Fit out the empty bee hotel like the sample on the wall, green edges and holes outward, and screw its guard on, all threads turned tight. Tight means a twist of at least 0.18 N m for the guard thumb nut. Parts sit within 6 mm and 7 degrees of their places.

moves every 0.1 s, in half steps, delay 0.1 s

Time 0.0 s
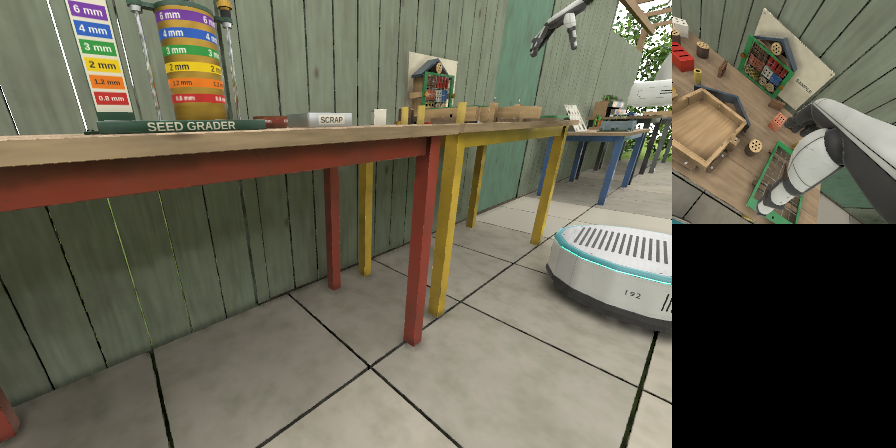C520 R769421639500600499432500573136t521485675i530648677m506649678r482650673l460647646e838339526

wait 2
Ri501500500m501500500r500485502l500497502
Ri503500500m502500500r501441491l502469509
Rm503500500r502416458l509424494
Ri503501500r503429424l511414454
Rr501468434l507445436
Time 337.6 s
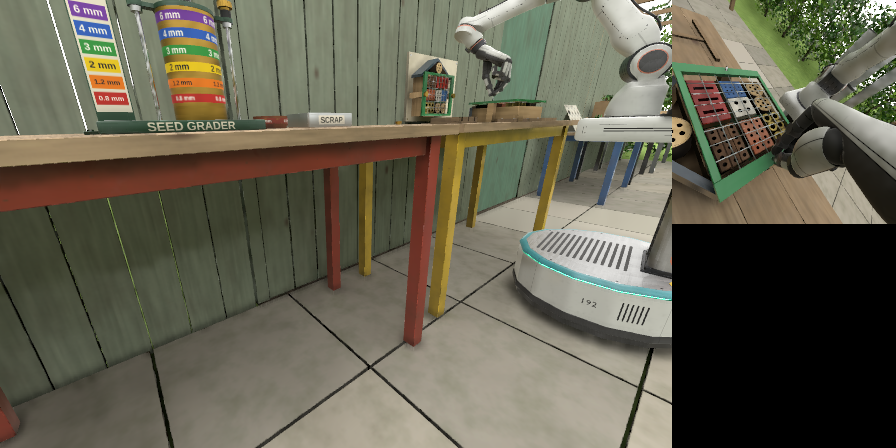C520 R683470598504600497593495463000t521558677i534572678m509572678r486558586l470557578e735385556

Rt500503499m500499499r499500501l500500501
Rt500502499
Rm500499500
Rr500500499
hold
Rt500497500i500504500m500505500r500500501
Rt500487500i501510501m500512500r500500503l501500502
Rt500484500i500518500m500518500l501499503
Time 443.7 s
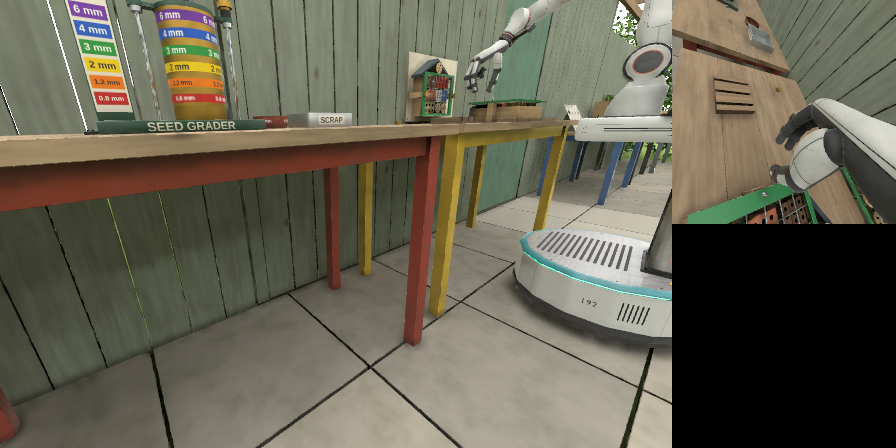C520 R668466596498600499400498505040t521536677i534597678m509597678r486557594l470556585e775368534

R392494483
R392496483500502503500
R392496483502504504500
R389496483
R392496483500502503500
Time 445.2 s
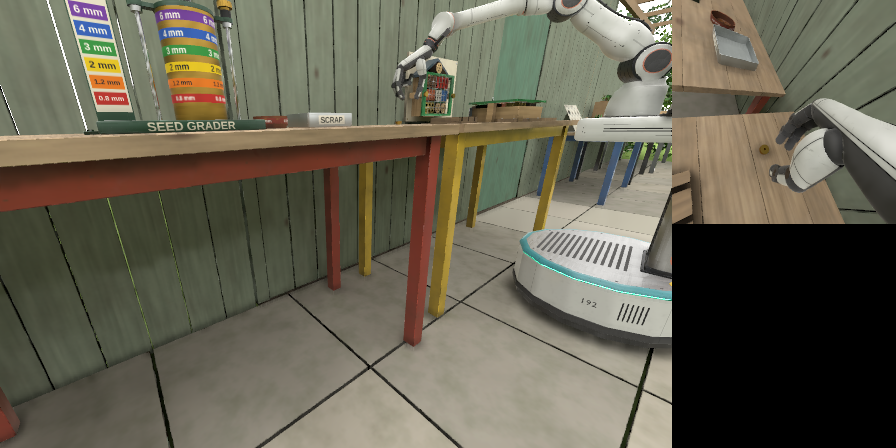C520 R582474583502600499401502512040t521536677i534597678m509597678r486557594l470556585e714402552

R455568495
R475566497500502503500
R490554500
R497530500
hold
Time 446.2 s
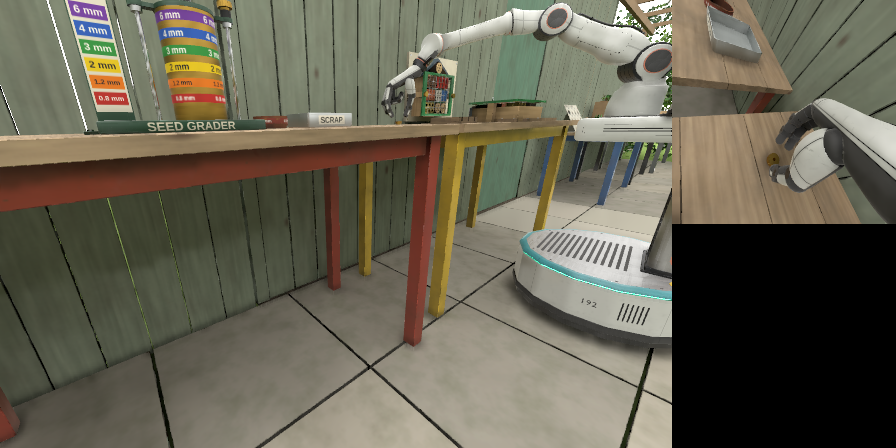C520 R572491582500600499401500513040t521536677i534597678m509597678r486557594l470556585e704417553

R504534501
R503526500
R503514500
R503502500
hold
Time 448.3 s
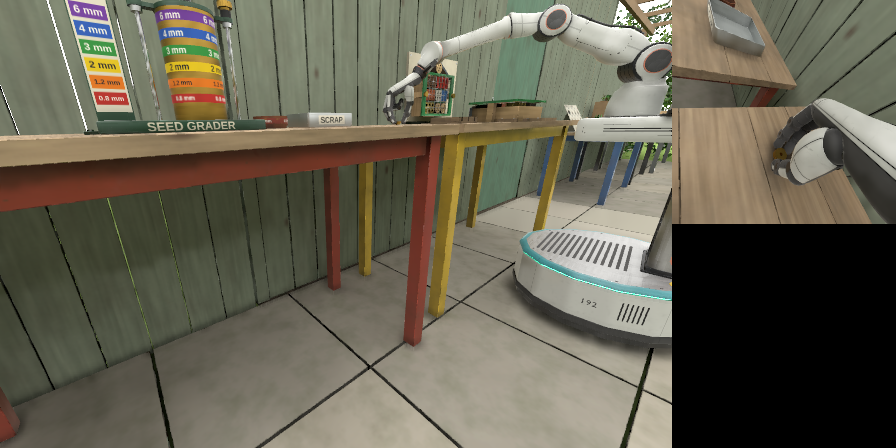C520 R573498582500600499401501513019t521546677i534586679m509587678r486557594l470556585e704417553

Rt502519494i498493497m500495497r500500496l500500496
Rt502519495i498492498r500500496l501500496
R504480501t501516496m500494498r500500496l501501496
R506454502r500500496l501501496
R516424502499496502500t501516495i498490497m500493497r500500496
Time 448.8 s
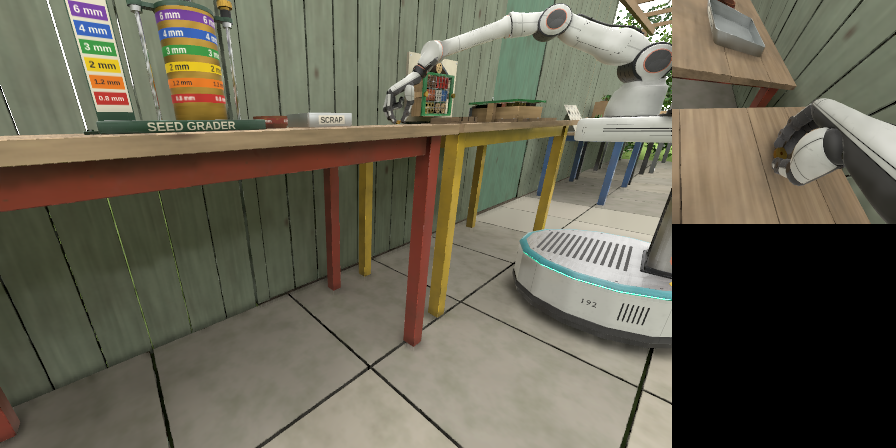C520 R573496582501600499401501513017t521549676i534587678m509587678r486557589l470556580e704417553

R532408503500492500500r500501496l500501497
R551404507500484500500t502517495m499492497r500501496l500501497
R574416510500478500500t502519494i498489497m499491497r499501496l500501497
R590432515500472500500t503521493i498488496m499490496r499501496l500501497
R600448514500468497500m500490496l500501497
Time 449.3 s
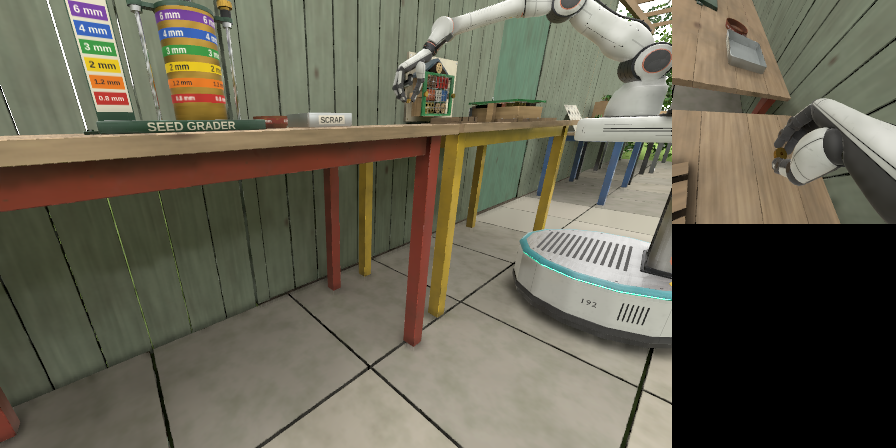C520 R585473584499600500400499499016t521549676i533586678m508587678r486558583l470558575e714402553

R607462515498466496500r500502498l500501498
R614472515498464496500t502521493
R616482516498462496500
R616490516498462496500r499502499
R616496516498462496500
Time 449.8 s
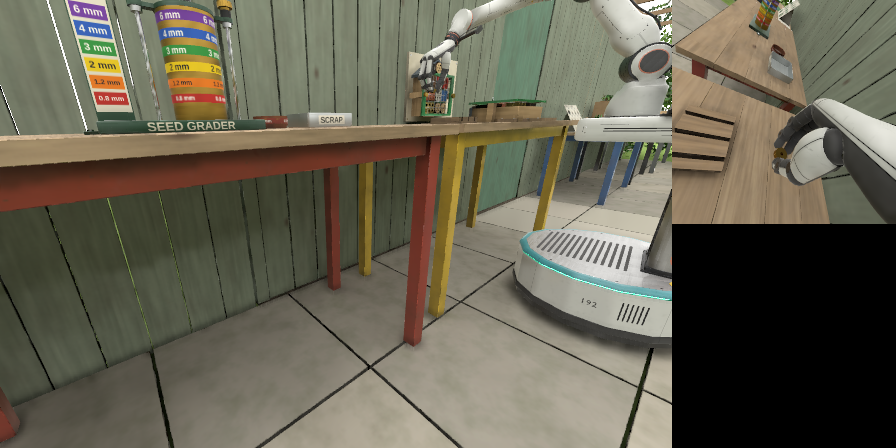C520 R611466587499600500404499470016t521549676i534586678m509587678r486559580l469559573e733386554

R616498516498462496500
R613500516498464496500
R615502518498464496500
R613502516498464496500
R612502515498464496500
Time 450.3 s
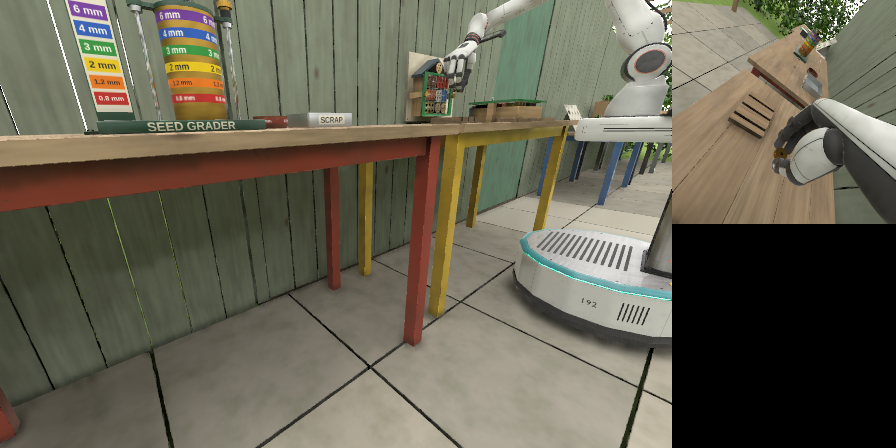C520 R644465592497600500422498438016t521549676i534586678m509587678r485561580l469559572e746378555

R609502516499464494500
R604504515499466494500
R603506514499468494500
R598506513499470494500
R588510511496472495500
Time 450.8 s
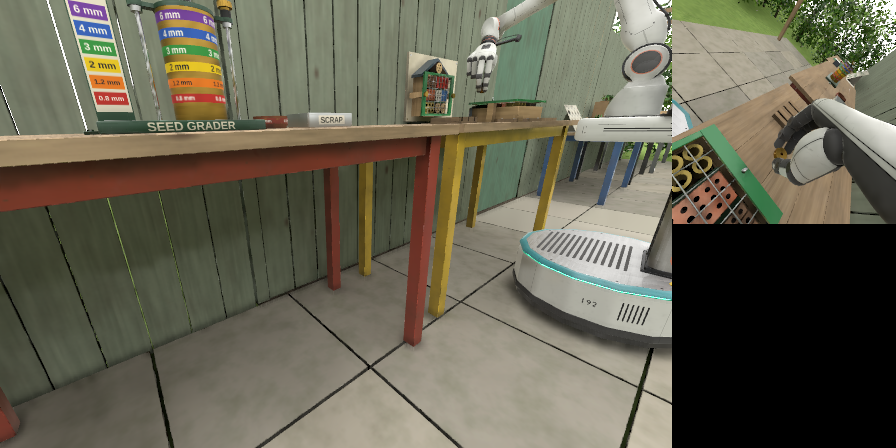C520 R671466596497600501445499417016t521549676i534586678m509587678r485561580l469559572e756375554

R569516510496476495500
R544516507499484494500
R522510503
hold
hold
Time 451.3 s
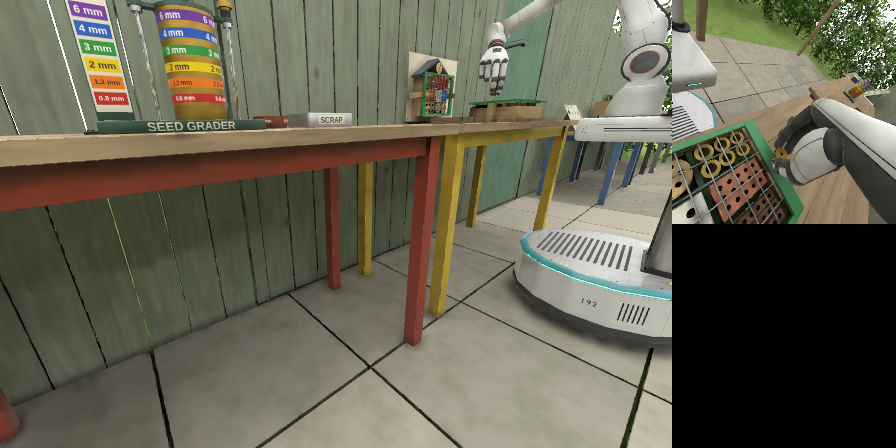C520 R684469597498600499458499409016t521549676i534586678m509587678r485561580l469559572e758374555

hold
hold
hold
R501500498
hold
hold
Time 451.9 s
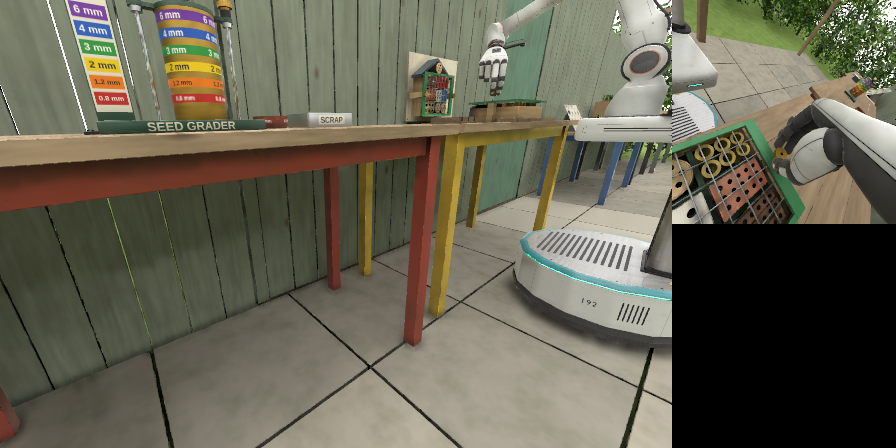C520 R684469597499600499458499409016t521549676i534586678m509587678r485561580l469559572e758375555

hold
R502502504
R503504507500498503500
R504506505
R503506502500500500500
R503506500
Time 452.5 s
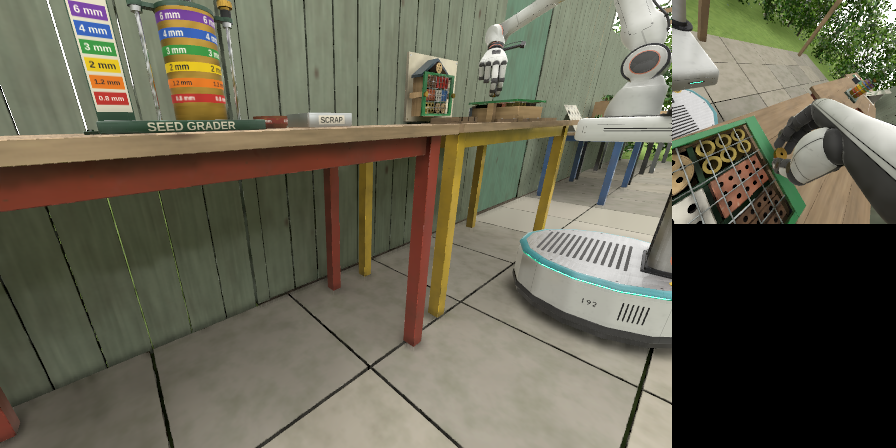C520 R684471598498600499458499409016t521549676i534586678m509587678r485561580l469559572e758375556

R501506498
hold
hold
hold
R501500498
R500504500
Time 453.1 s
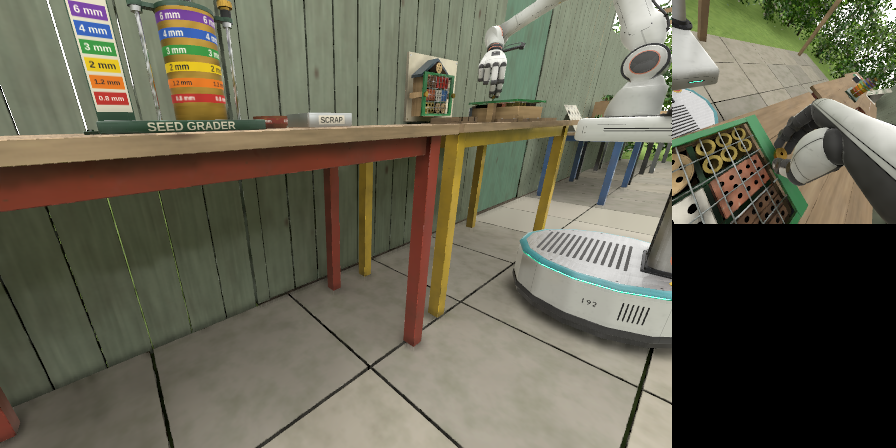C520 R684472598499600499458499409016t521549676i534586678m509587677r485561580l469559572e757375557

R500506500
R503506500
hold
hold
R502500497500536500500t503520494i499490497
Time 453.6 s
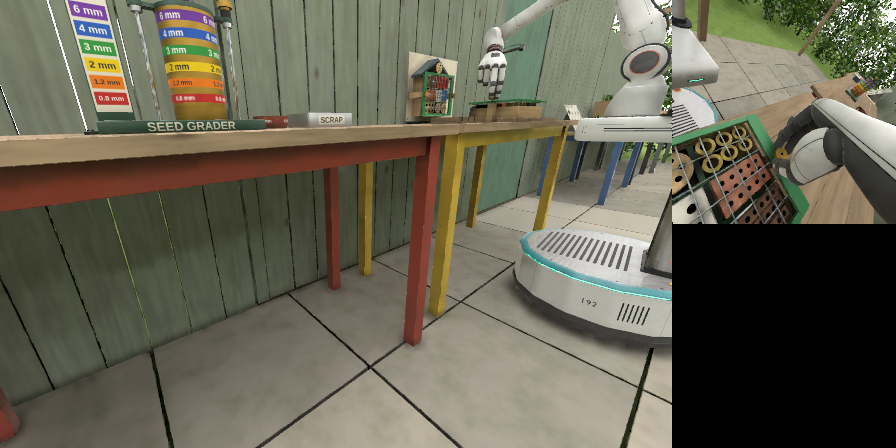C520 R684473598499600499458499409016t521549676i534586678m509587677r485561580l469559572e757375557

R502500497500574500500
R505500496502594501500
R505500496502598501500
R503500495502592501500t503519494i498492497m500492496
R503500495502588501500
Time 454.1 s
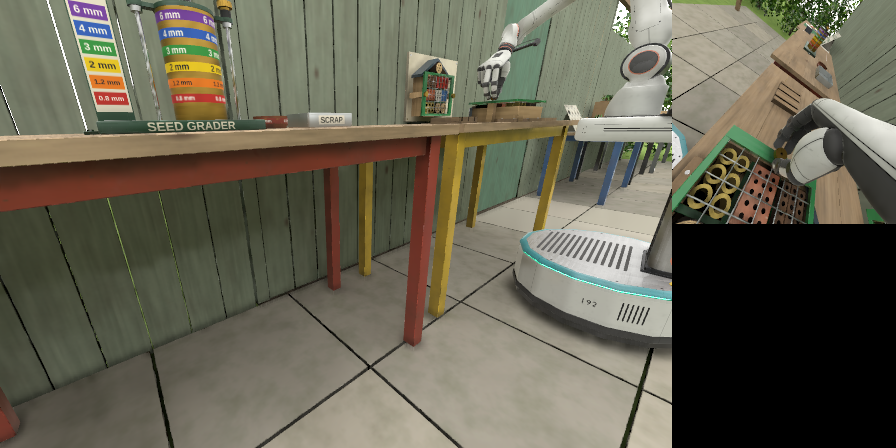C520 R684473598500600499413500451016t520548677i534585678m509586677r485561580l469559572e768370544

R502500497503576502500
R502500497503562502500i498492498
R502500497503552502500
R502500497502548501500t504518495
R502500497502546501500
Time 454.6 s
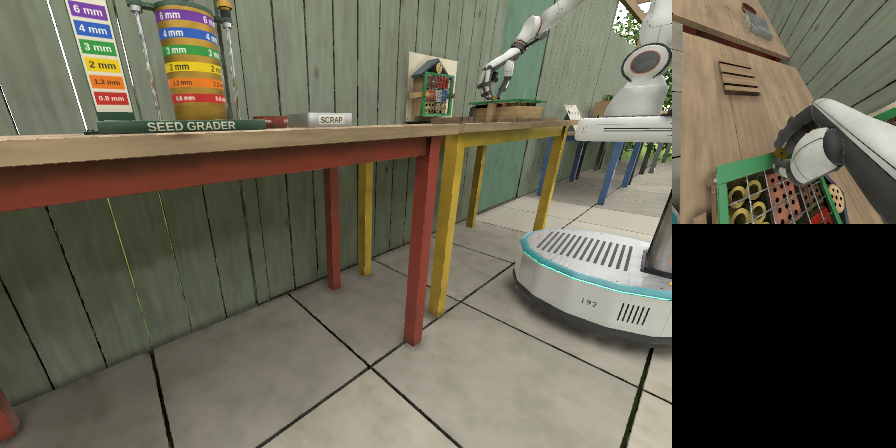C520 R684474598500600499401500515016t520548676i534586678m509587677r485561580l469559572e781368528

R502500497503540500500
R502500497503536500500
R501500498500534500500
R501500498500534500500
R500500497501534498500
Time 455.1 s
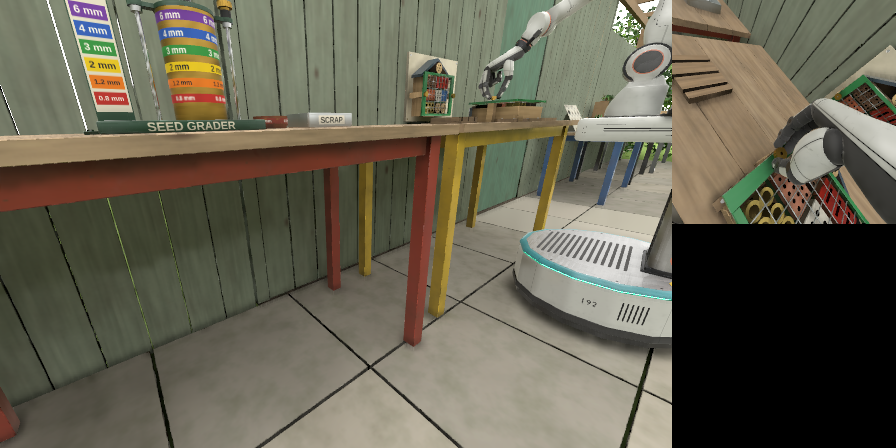C520 R685474598500600499414501550016t521549677i534586678m509587677r485561580l469559572e787368523

R500500497501534498500
R501500498501534498500
R501500498501534498500
R500500497501536498500
R500500497500542500500
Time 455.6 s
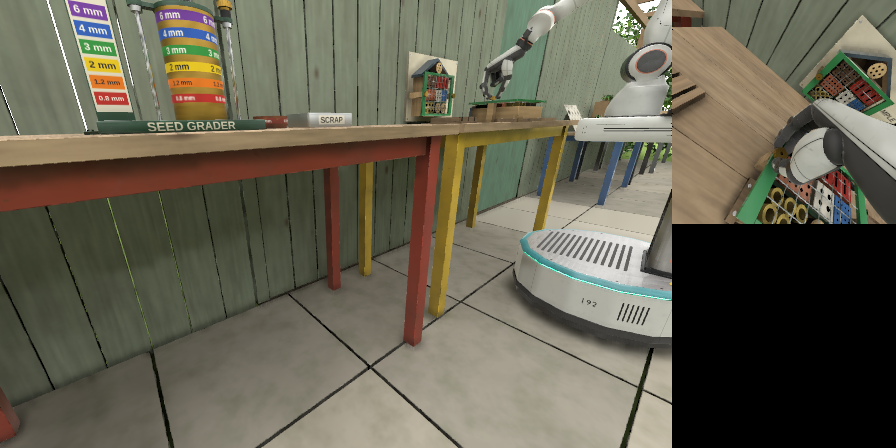C520 R685474597501600499434501575016t521549677i534586678m509587677r485561580l469559572e788368524

R501500498500548500500
R500500500501550498500
R498500499501558498500t504517495i498490497
R498500499501576498500
R497500500500594497500
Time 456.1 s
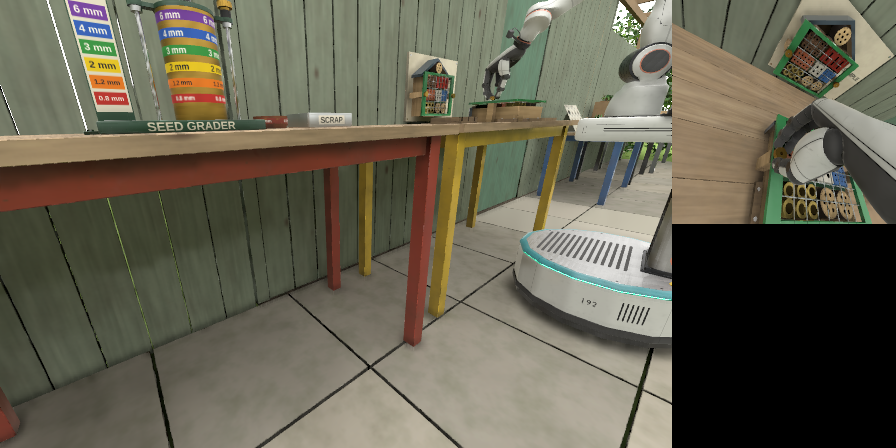C520 R684474597500600498474502596016t521549677i534586678m509588677r485561580l469559572e784368527

R497500500500602497500
R499500502500602497500
R499500502500604497500
R500500503498602496500
R500500503497602498500
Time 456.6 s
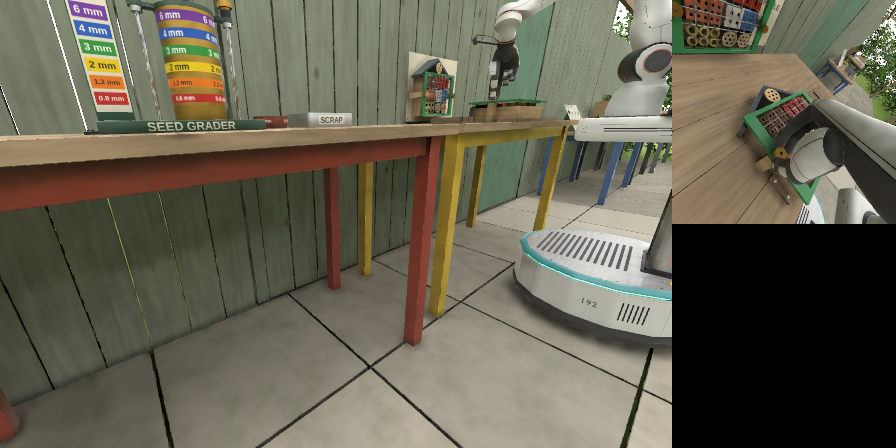C520 R684474597499600499561501579017t522549677i534586678m509587677r485561580l469559572e759371537

R500500503498600499500
R502500504498602499500
R502500504498600499500
R505500503497594500500
R503500502497576500500t502517494m499492497
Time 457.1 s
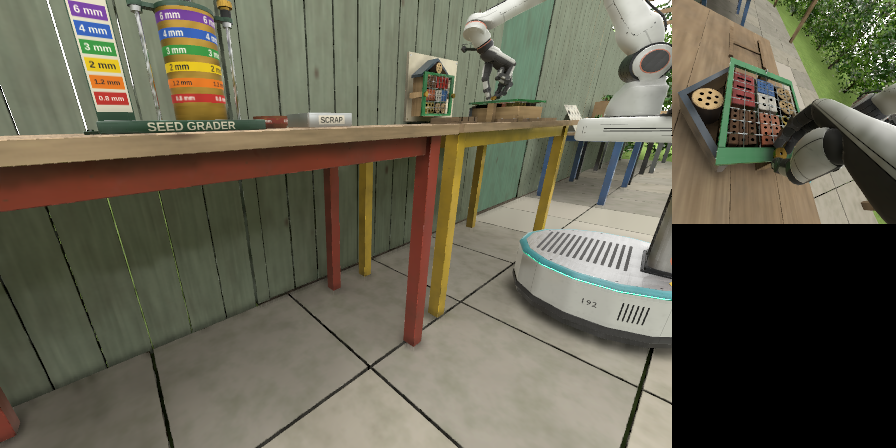C520 R683474598500600499600500497017t522549677i534586678m509587677r485561580l469559572e739381550

R503500502497540500500
hold
hold
R503498500500500500500t501511497i499494498m500495498
Rt500502500i500499500m500499500
Rt500499500i500501500m500501500
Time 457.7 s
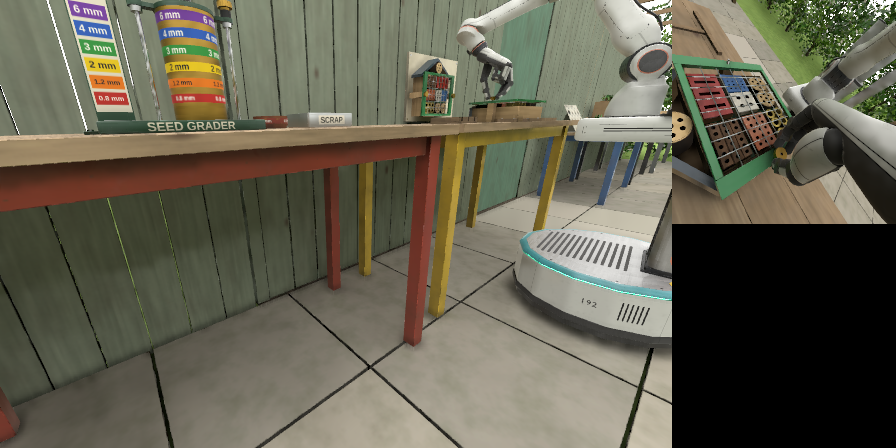C520 R683474598500600498593500463017t521548677i534586678m508587677r485561580l469559572e736384555

Rt500499500i500502500m500502500
Rt500499500i500502500m500502500
Rt500498500i500503500m500503500
Rt500493500i500506500m500506500r500499502l501498503
Rr500499505l501496504
Rm501502501r500498505l501498507
Rr500498509l500499505
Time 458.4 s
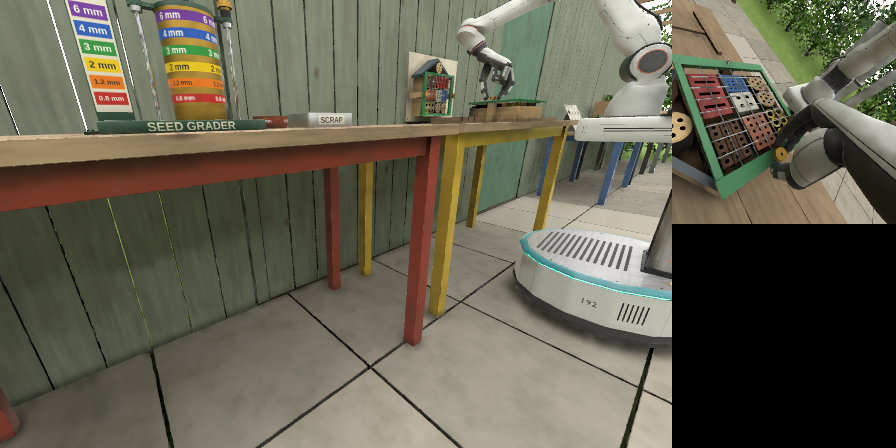C520 R683474598500600498593500463033t521540677i534594678m508594677r486559583l469556576e736384555

R503498500500488500500i499500500l501500503
R503496500500456500500r500501505l501500502
R504494498500426500500r500500503l501500502
R502492497500406500500r500500503l500500502
R502494497502398501500l500500503
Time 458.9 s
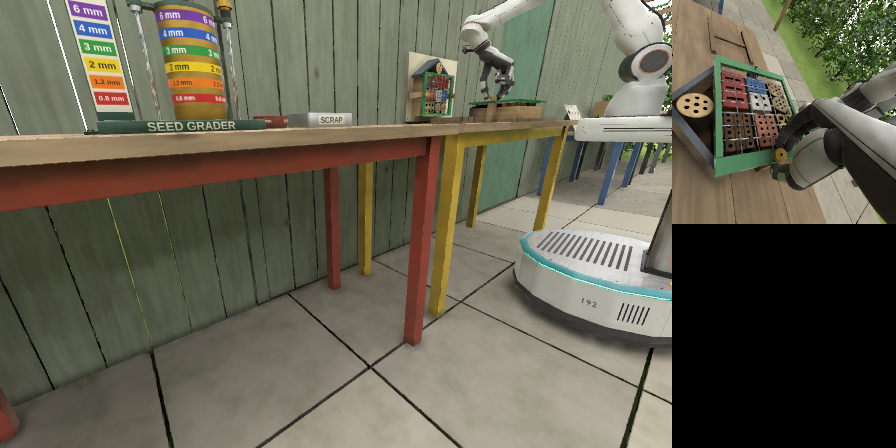C520 R684473598500600497600500501033t521539677i533594678m509593678r486558592l470556581e738381551

R502494497503394500500r500499501
R502494497503396500500l501500502
R502496497503396500500
R505496496503398502500
R505496496503398502500
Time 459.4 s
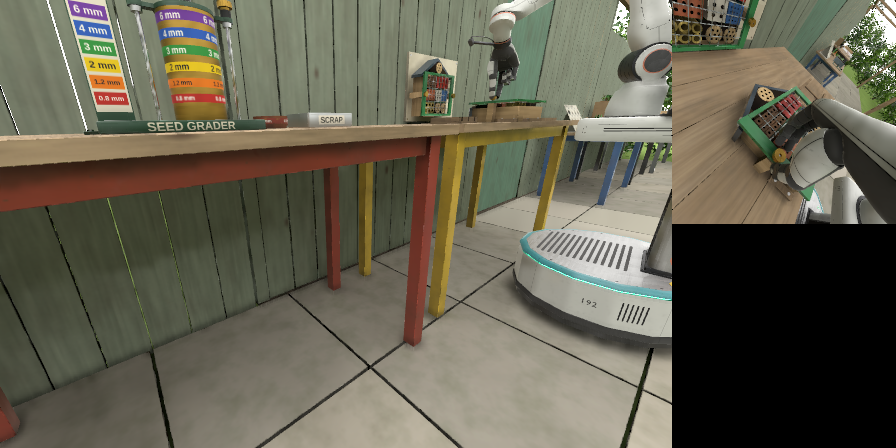C520 R684473598501600499554500584033t521539677i533594678m509593678r486557594l470556584e757371537

R504496498502398501500
R504498498500402503500
R504498498502410504500
R504496498502430504500
R503496500502448504500
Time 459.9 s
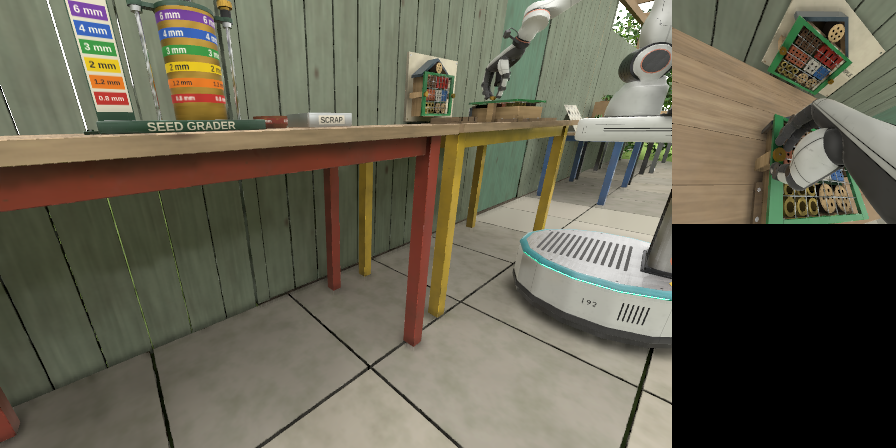C520 R685473597501600500468500595033t521539677i533594678m509593678r486557594l470556584e784368528

R504498501499456504500
R504498501499458504500
R503496502500460503500
R503498502500464503500
R502498501499468502500
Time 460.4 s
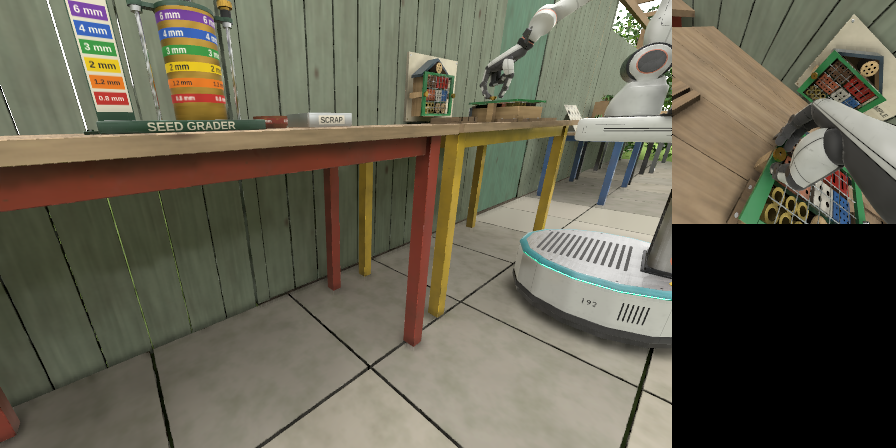C520 R685473597499600500432499574033t521539677i533594678m509593678r486557594l470556584e790368523

R502498501499470502500
R500498503499470502500
R502500504499470502500
R502500501499468502500
R502500501499468502500
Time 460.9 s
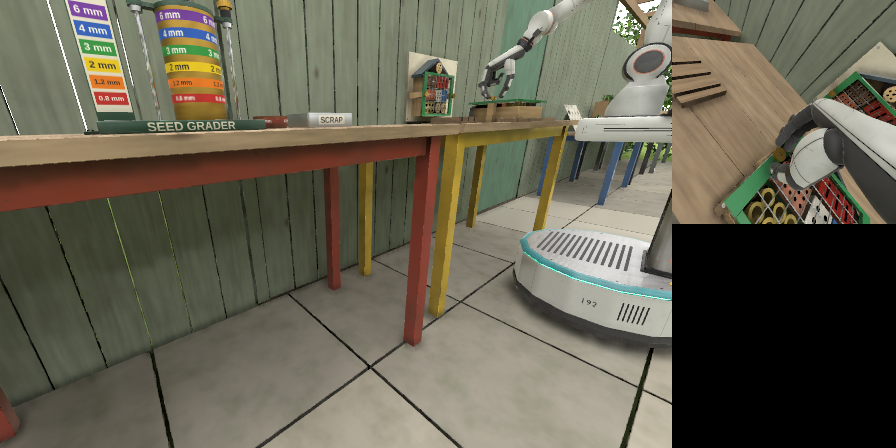C520 R685473598499600500414499551033t521539677i533594678m509593678r486557594l470556584e788368522

R502498501500468503500
R502498501499462502500
R502498501499456502500
R500500503499452502500
R503500502499452502500
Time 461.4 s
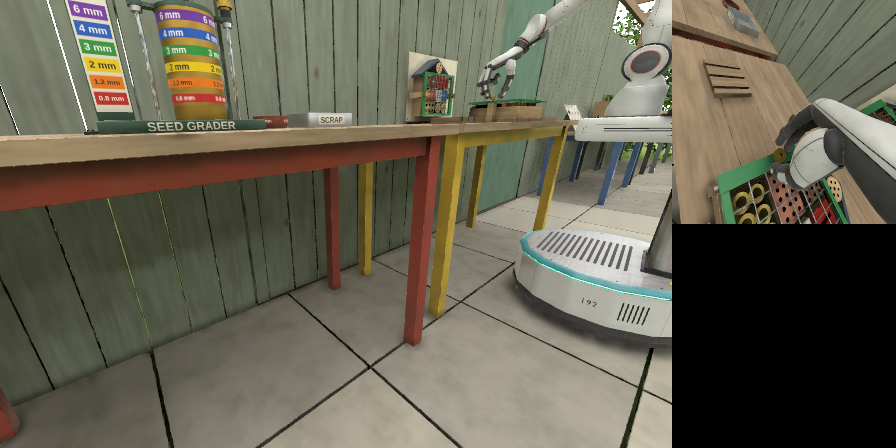C520 R684472598497600499401497517033t521539677i533594678m509593678r486557594l470556584e783368526

R503500502500444500500
R503500502500430500500
R500502503498418499500
R502504504498408499500
R502504501497402498500
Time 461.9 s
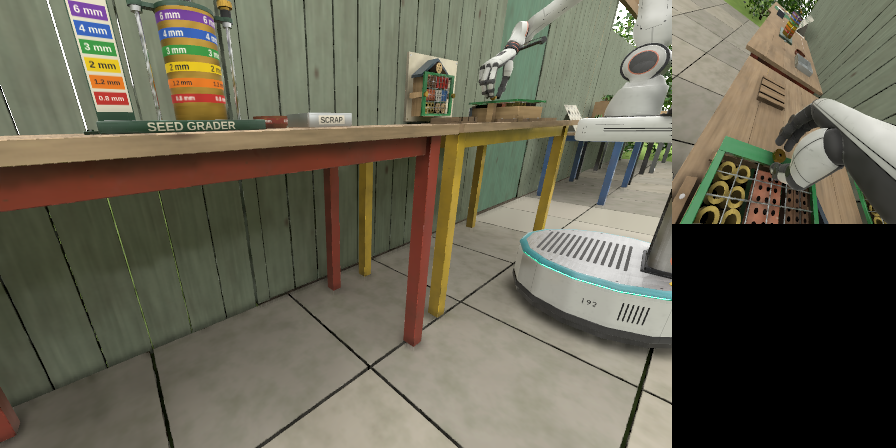C520 R684472598496600499411496455033t521539677i533594678m509593678r486557594l470556584e772369540

R502504501497406498500
R500504503497422498500
R503502502497456498500
R503502500498486496500
hold
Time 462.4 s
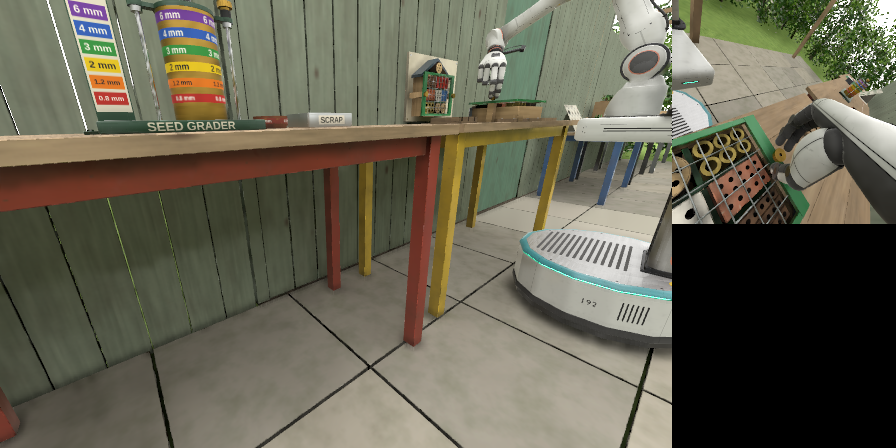C520 R684473598496600496457495410033t521539677i533594678m509593678r486557594l470556584e757375558

hold
Rt500504500i500496500m500496500
Rt500506500i500494500m500494500
R502500501i500494500m500494500
Rt500505500i500494500m500494500
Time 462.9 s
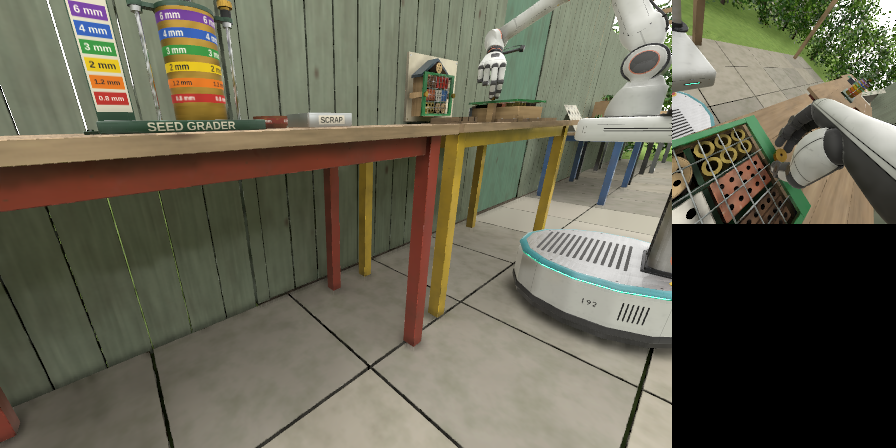C520 R684473598498600495457495410027t521542677i533591678m509590678r486557594l470556584e757376558

Rt500505500i500494500m500498500
R503498500t500500499i500494500
Rt500504498i500497499m500496498
Rt501511497i499495498m499493497r500501497l500500497
R503498500500508500500t501515496i499494497m499492496r500500496l501500496
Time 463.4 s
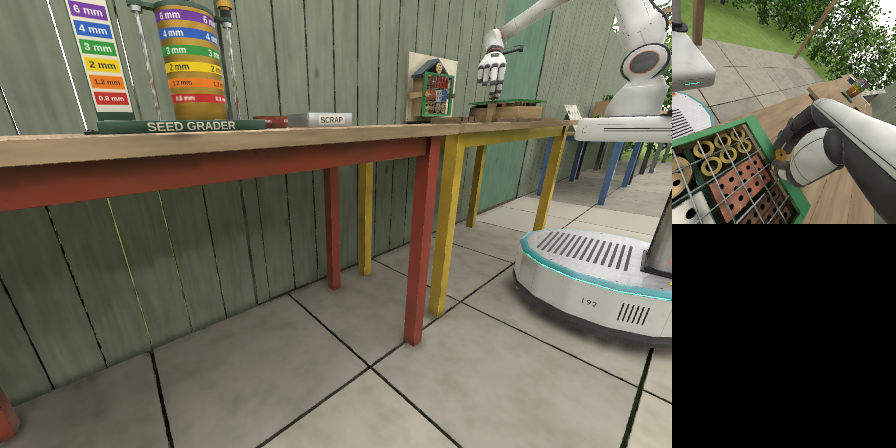C520 R684473598498600495457495410019t521545676i534585679m509587678r486557593l470556584e756376558

R503498500500536500500t502515496i499493497m499491497r500500496l501501496
R501498498500566500500t501512497i499494498m500493498r500500496l501501496
R502498497502586501500t501512497r500500496
R502498497503594502500t501514496i498493498m500492497r500501496l500501497
R502498497503592502500t501516495i498492497r500501496l500501497
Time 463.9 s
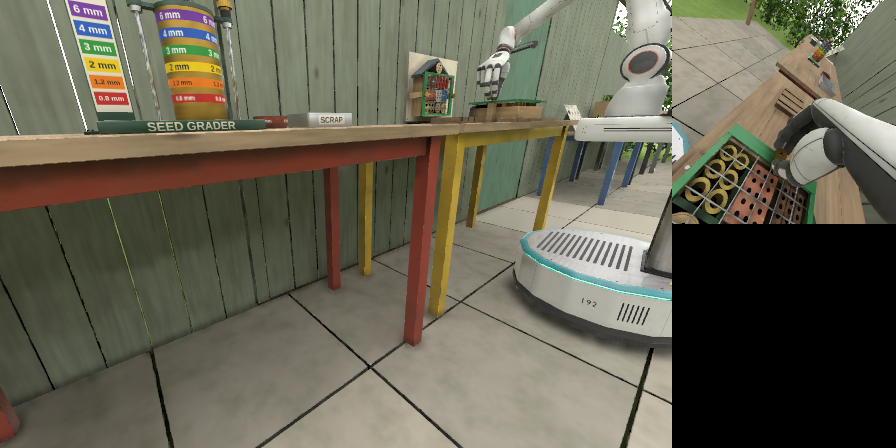C520 R684473598498600496418496444017t522547676i534585678m509586678r486557587l470557578e765371550

R502498497503586502500t501517495m499491496r500501496l500501497
R502498497503574502500r500501496l500501497
R502498497503560502500r499501497l500501497
R501498498504554501500
R501498498503550500500r499502498
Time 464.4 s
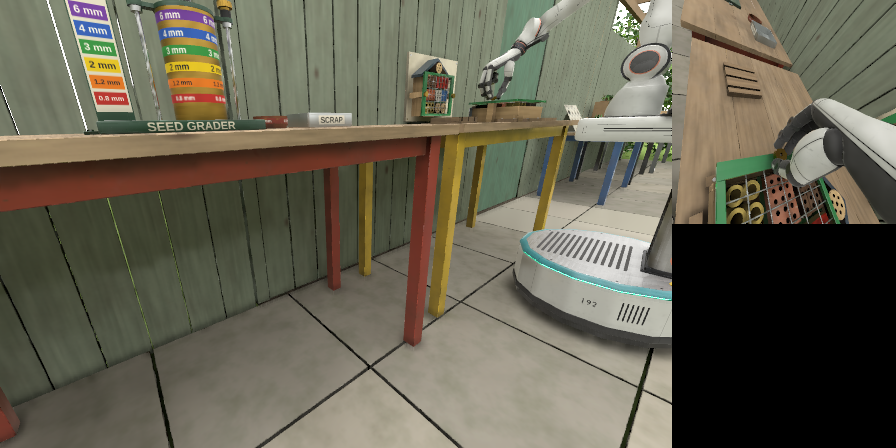C520 R684474598497600499401497510017t521547676i533585678m508586678r486559581l469559573e779368530

R501498498503540500500
R501498498503534500500
R501498498502532501500
R501498498502532501500
R501498498502532501500
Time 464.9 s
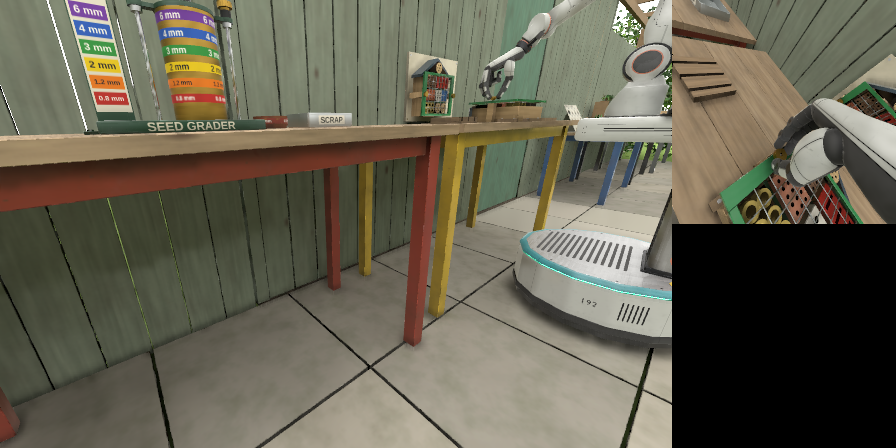C520 R684474598497600501411497545017t521547676i533585678m508586678r485560580l469559573e786368523

R501498498501530498500
R501498498501530498500
R500498500500532500500
R501498498500532500500
R501498498501532498500
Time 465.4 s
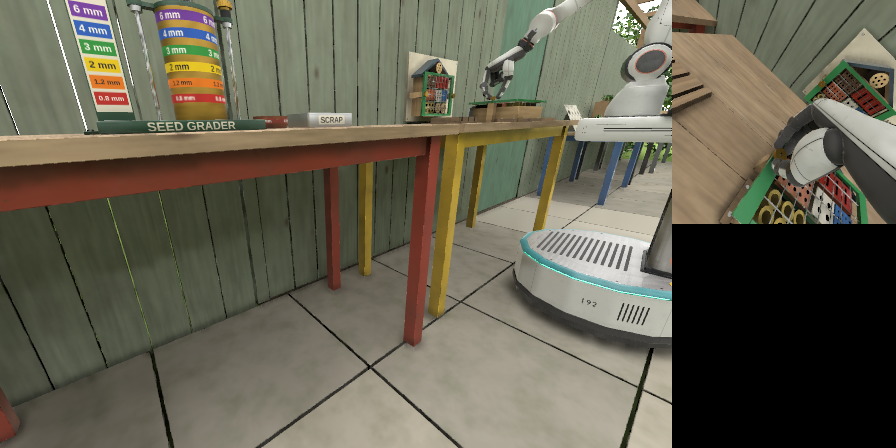C520 R684474597498600502427498569017t521547676i533585678m508586678r485560580l469559573e789368522

R500498500501534498500
R500498500500536500500
R500498500500540500500
R500498500501554498500
R500498500501566498500
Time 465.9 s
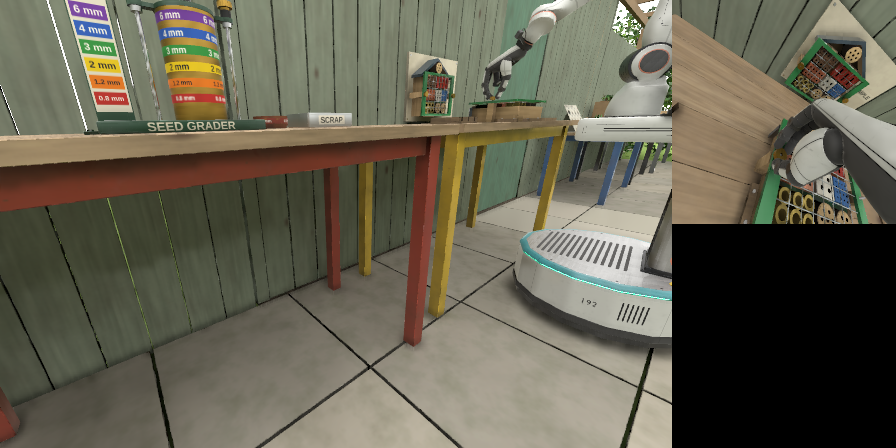C520 R684474597499600502456498590017t521547676i533585678m508586678r485560580l469559573e788368525

R500498500501576498500
R499498502500590497500
R499498502500596497500
R499498502500598497500
R500498503500596497500
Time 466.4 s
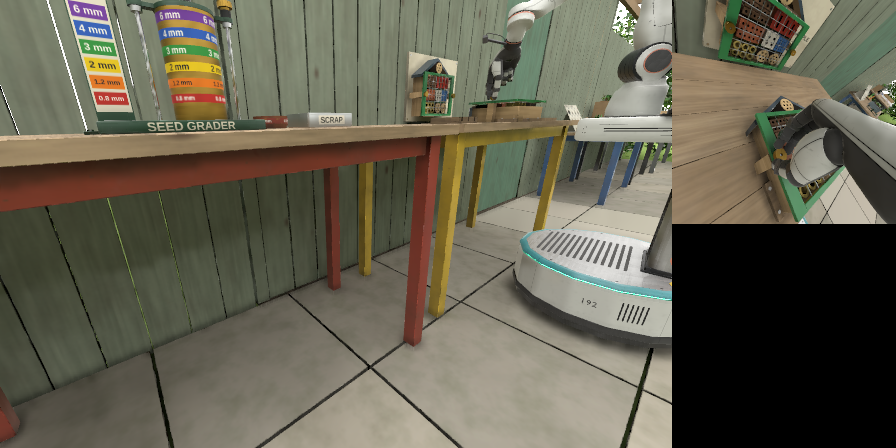C520 R684474598502600503533497594017t521547676i533585678m508586678r485560580l469559573e770368533

R500498503500594497500
R500498503498596496500
R502498501497598498500
R503498502498596499500
R503498502498596499500
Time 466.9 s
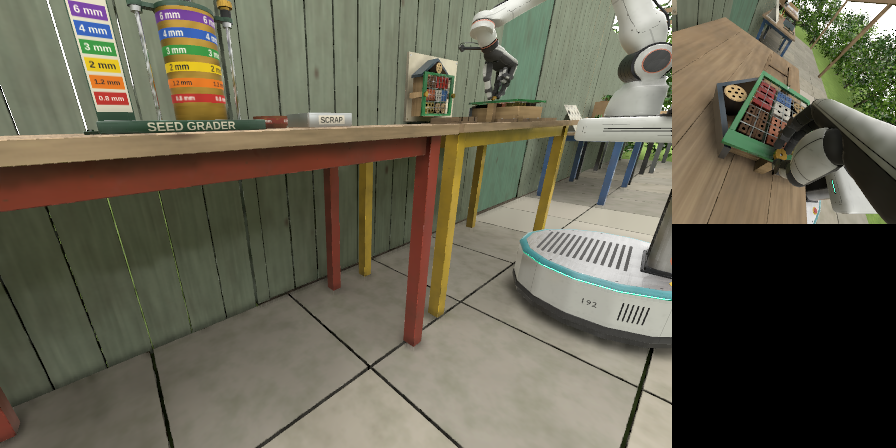C520 R683474598505600501591495542017t521547676i533585678m508586678r485560580l469559573e743377544

R503498502497594500500
R503498502497588500500
R503498500497566500500
R503498500497532500500
hold
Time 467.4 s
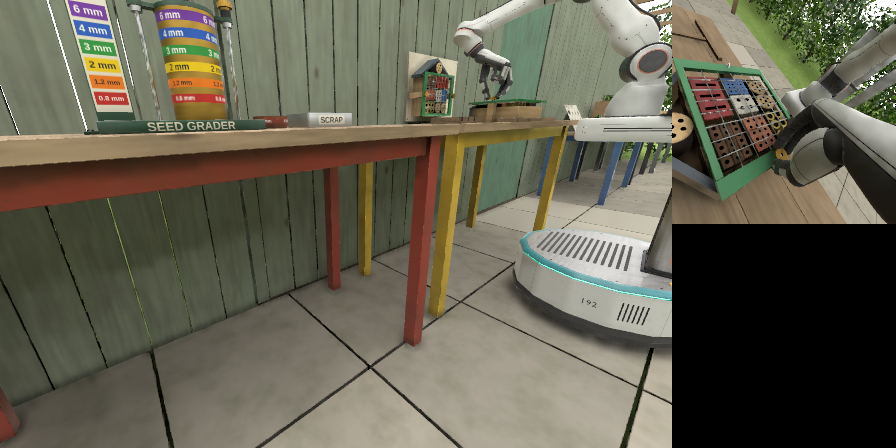C520 R683474598505600497592494462017t520547676i533585678m508586678r485560580l469559573e734386556

hold
Rt501508498i499496499m500495498
Rt499500500i500499500m500499500
Rt500499500i500501500m500501500
Rt500499500i500502500m500502500
Rt500498500i500502500m500502500
Rt500498500i500503500m500503500
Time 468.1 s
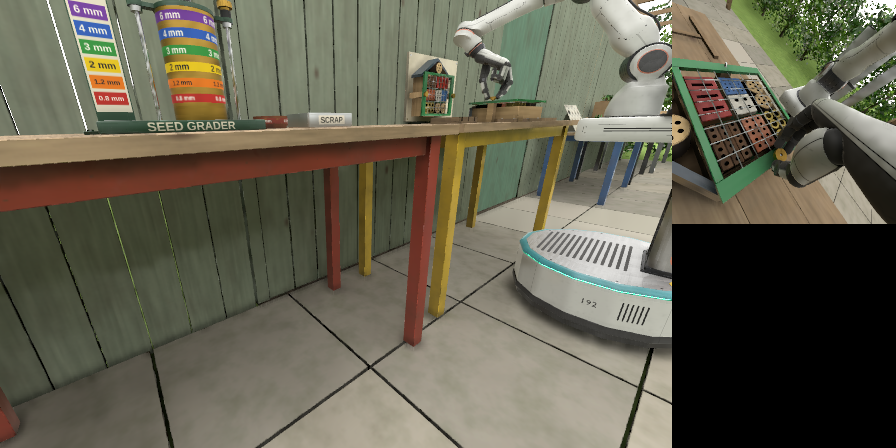C520 R683474598505600496592494462021t520545677i533587678m508588679r485560580l469559573e734386557

Rt500494500i500506500m500506500r500500504l500499502
Rt501495500m500505499r500498505l501497508
Rt501497500r501496506l500499506
Rr500498507l501499503
R501496498499482502500r500499506l501500502
